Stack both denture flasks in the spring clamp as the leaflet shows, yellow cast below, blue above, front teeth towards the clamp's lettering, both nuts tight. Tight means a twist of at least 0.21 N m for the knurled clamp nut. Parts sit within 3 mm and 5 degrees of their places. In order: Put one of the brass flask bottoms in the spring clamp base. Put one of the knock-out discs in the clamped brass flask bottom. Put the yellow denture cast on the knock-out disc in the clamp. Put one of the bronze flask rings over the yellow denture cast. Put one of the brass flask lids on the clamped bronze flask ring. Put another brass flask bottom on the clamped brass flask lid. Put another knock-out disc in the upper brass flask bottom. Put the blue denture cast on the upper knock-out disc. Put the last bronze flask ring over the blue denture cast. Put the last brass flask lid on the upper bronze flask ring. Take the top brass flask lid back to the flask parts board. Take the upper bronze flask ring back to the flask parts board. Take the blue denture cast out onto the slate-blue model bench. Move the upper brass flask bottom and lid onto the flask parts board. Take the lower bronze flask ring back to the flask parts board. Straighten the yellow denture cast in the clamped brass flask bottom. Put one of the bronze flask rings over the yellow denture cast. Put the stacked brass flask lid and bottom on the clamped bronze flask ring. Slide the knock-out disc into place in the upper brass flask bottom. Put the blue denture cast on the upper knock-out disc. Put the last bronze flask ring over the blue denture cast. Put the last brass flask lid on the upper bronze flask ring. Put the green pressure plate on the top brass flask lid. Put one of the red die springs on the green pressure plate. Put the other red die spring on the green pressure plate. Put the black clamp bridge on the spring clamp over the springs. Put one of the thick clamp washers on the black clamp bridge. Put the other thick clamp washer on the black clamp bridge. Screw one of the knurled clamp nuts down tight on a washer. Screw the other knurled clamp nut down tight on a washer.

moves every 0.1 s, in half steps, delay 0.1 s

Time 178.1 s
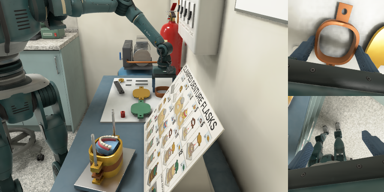C526 R388534374500600500423500436110e315491357 L526624521500600501400500501088e476520548

hold
hold
L500502500499500499510
L500502500499500499508
hold
hold
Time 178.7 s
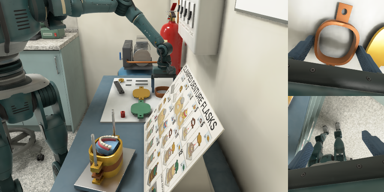C526 R388534374500600500423500436110e315491357 L526624521500600500400500501095e476521548

L499494501
L499482501
L497460494501496501500
L492440480501492501500
L485432460503488503500
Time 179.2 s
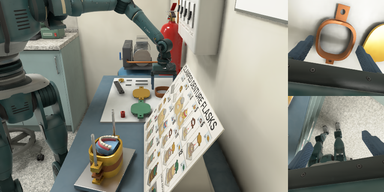C526 R388534374500600500423500436110e315491357 L525618520500600501400500499095e475518550

L474436437506484503500
L469446420506480503500
L466456414506476503500
L465462410504474504500
L465464410505472506500
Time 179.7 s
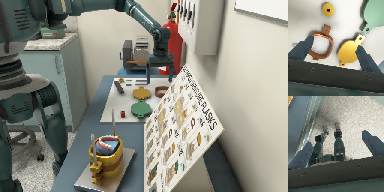C526 R388534374500600500423500436110e315491357 L518603500498600505402499480095e474516550

L464468408505472506500
L462472407505472506500
L464474405505470506500e532536440
L464474405504468507500e532528432
L464474405505468509500
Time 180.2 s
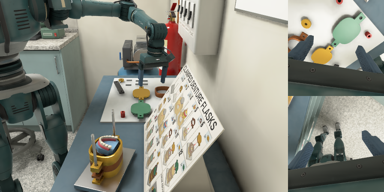C526 R388534374500600500423500436110e315491357 L508594473491599508412496453095e482526538

L463478404505468509500
L463478404504468507500
L463478404504468507500
L463480404503470509500
L463482401503470509500
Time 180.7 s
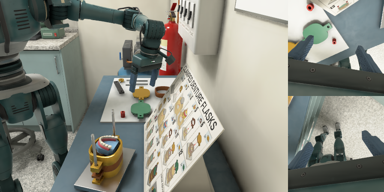C526 R388534374500600500423500436110e315491357 L498588446482598508431493428095e488534516

L463484401503470509500
L463484401501470507500
L463484401501472507500
L463486401501472507500
L464488400500474506500
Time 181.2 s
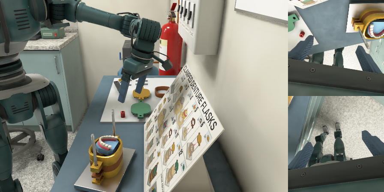C526 R388534374500600500423500436110e315491357 L488584418473596504455490411095e488538492

L464490400498476507500
L463494398498478507500
L463500398498480504500
L472520420500484503500
L485552457499492501500
